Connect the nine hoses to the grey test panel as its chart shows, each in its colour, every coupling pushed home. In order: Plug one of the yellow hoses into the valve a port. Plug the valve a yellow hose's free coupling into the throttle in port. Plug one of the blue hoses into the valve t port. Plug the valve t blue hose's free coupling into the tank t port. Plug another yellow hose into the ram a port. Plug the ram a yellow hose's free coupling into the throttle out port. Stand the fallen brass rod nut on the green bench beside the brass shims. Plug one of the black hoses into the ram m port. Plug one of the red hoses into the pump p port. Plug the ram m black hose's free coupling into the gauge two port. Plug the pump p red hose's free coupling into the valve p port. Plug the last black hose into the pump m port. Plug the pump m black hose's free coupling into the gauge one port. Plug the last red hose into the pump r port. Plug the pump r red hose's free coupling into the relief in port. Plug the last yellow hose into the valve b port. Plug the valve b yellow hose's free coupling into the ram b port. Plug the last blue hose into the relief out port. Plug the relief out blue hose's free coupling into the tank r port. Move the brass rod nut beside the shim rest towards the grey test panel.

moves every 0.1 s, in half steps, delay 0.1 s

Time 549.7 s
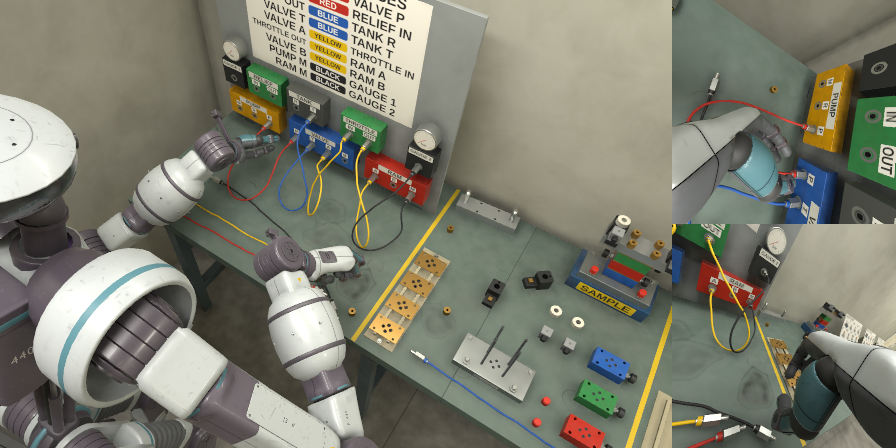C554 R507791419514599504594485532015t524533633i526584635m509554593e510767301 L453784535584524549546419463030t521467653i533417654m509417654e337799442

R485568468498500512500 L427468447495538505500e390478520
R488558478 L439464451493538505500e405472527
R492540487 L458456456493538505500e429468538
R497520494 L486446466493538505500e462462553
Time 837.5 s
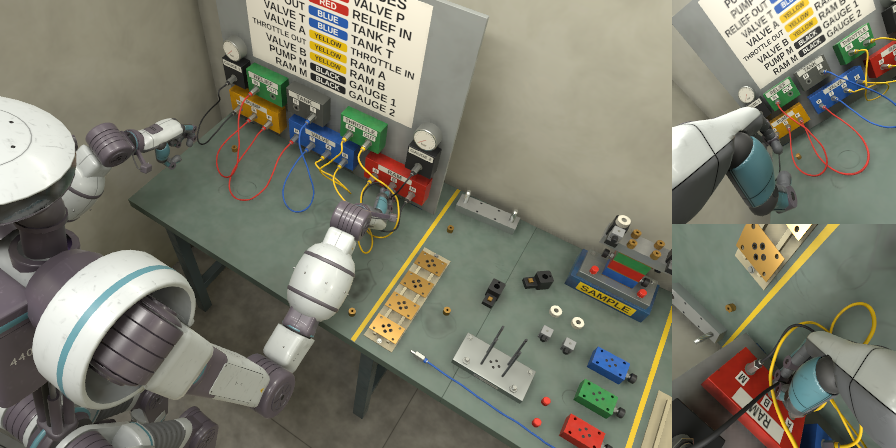C554 R541793493534504594514599490000t531555649i537563655m509562654e464801356 L397772514519594528447534422018t524469633i525415635m509446593e285789434

R512500526513500520500e503496522
R515500528518500525500e502496522
R513500530515498520500t495523489i496473489m499486492
R513496532502498502500
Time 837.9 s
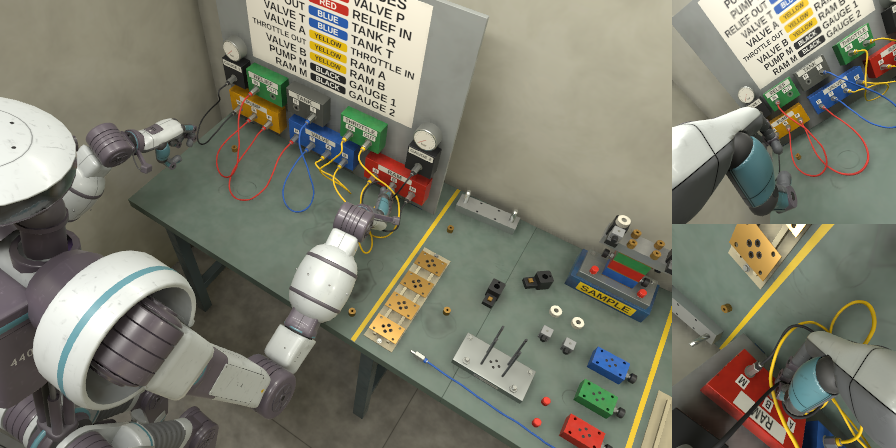C554 R541793493535502594505600496000t532554650i530572657m508558652e463801356 L397772513519594528447534422018t524469633i525415635m509446593e285789434

R513496532492498489500
hold
hold
R508498525
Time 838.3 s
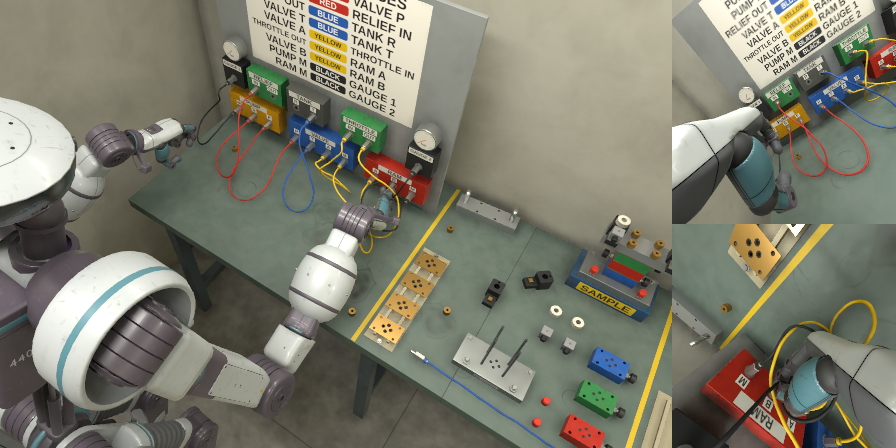C554 R541793493534502594507600495000t533555649i536568657m508557652e463801356 L397772513519594528447534422018t524469633i525415635m509446593e285789434

R503498516
R497498509
R492498503
R492496501
